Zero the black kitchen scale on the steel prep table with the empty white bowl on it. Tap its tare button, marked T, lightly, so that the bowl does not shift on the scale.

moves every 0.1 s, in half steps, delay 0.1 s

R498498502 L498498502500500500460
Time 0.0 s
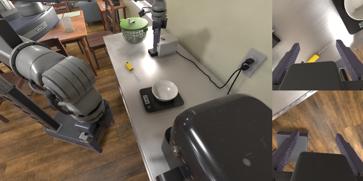C550 R469599288500600500472500404080e448536301 L521599410500600500472500404080e496536417

L496498489499502496460
L490496471496504489460
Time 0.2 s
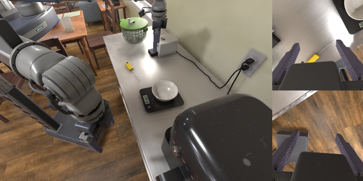C550 R469599288500600500472500404080e448536301 L520599409501600500472500404074e496536417

L483494445494508480460
L477492426492512472460
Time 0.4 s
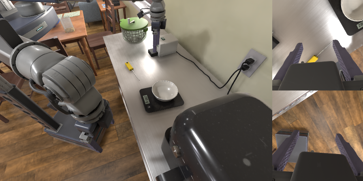C550 R469599288500600500472500404080e448536301 L519599405506600498470500405056e491536414

L472486412489514467460
L470482410487514466460
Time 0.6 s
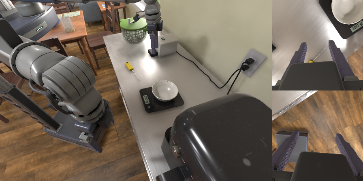C550 R469599288500600500472500404080e448536301 L517598396516598494466500406038e483536409

L472478410485514466461
L473474408485514466500
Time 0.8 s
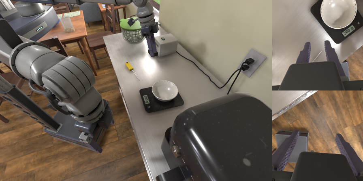C550 R469599288500600500472500404080e448536301 L514596388527596489461500408020e474536405

L473468408485516466500
L473464408484516468500
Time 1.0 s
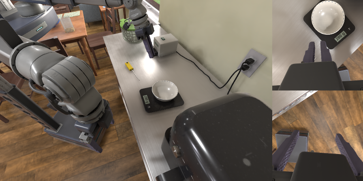C550 R469599288500600500472500404080e448536301 L512594379536592483457500410002e466536401

L472460410482514468500
L472456410482514470500
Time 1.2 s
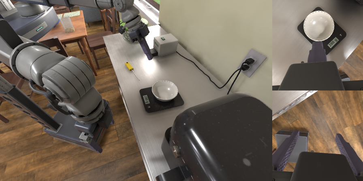C550 R469599288500600500472500404080e448536301 L509590370545586476452500412000e459536397

L472452410482514470500
L472448410480514469500
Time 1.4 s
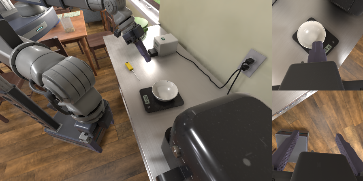C550 R469599288500600500472500404080e448536301 L507586361552580469448500414000e453536394

L474450421481514473500
L479456436484512478500
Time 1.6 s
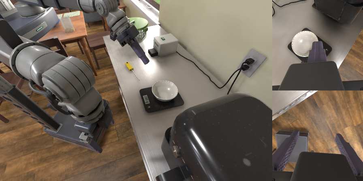C550 R469599288500600500472500404080e448536301 L504582353558572462445500417000e447536391

R500496502 L486470460491508486500
L494482482
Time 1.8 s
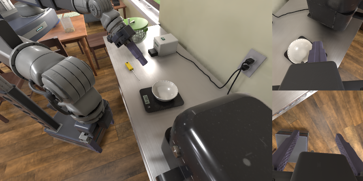C550 R469599288500600500472500404080e448536301 L503579348560567458442500418000e444536389

L497492495
L498496500498500500500
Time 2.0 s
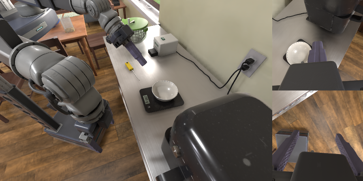C550 R469599288500600500472500404080e448536301 L502578347561567457442500419000e444536389

L498498502
hold
R500504500e500506500 L500504502e500506500
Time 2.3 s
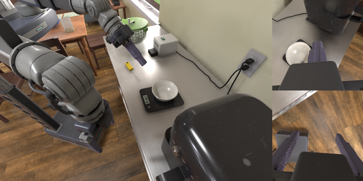C550 R469599288500600500472500404080e448536301 L502578347561567457442500419000e444536389

R500514500e500516500 L500514502e500516500
R500526502e500530500 L500528502e500530500
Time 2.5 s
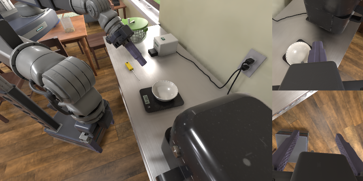C550 R469600288500600500472500404080e448537301 L502579347561566457442500419000e444537389

R498538502e498540500 L500538502e500540500
R498548502e498546500 L500550502e502546498
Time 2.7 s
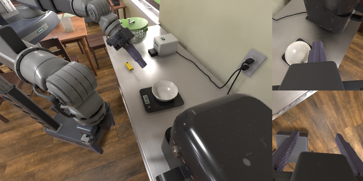C550 R469604288500600500472500404080e448541301 L502583347561567457442500419000e444541389

R500558502e500550500 L500558502e505550497
R500560502e500550500 L500560502e505550495
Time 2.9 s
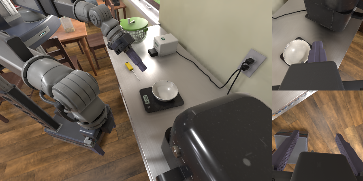C550 R469609288500600500472500404080e448546301 L502588347560567457442500419000e444546389

R500562502e500550500 L500560502e505550497
R498560502e500550500 L498556502e500550498
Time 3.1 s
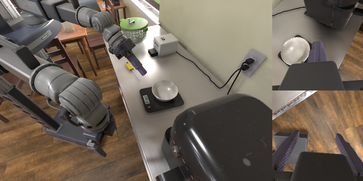C550 R469614288500600500472500404080e448551301 L502594347560568457442500419000e445551389

R500562502e500550500 L498556502e500550498
R500562502e500550500 L498554502e500550498
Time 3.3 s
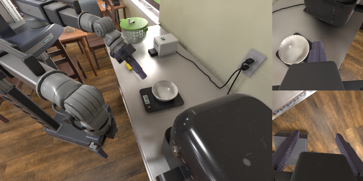C550 R469619288500600500472500404080e448556301 L502599347560568457442500419000e444556389

R500560500e500550500 L500554502e500550498
R498560500e500550500 L500554502e500550498
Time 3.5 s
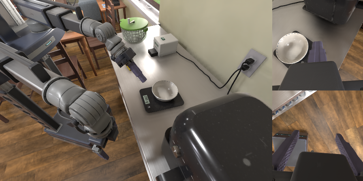C550 R469624288500600500472500404080e448561301 L502604347560568457442500419000e444561389

R498562502e500550500 L500556502e502550498
R500560502e500550500 L500554502e500550498
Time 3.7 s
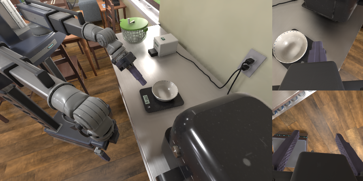C550 R469629288500600500472500404080e448566301 L502609347560568457442500419000e444566389

R500560502e500550500 L500556502e500550498
R500562502e500550500 L498556502e500550498
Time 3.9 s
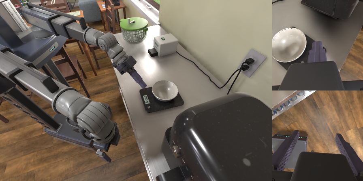C550 R469634288500600500472500404080e448571301 L502614348560568457442500419000e445571389

R500560502e500550500 L498554500e500550498
R500560502e500550500 L498552500e500550498
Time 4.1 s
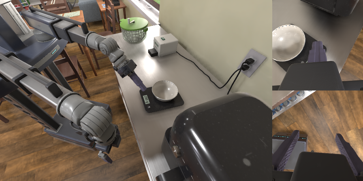C550 R469639288500600500472500404080e448576301 L502619347560568457442500419000e444576389

R500562502e500550500 L500554502e502550498
R498558502e500550500 L500552502e500550500
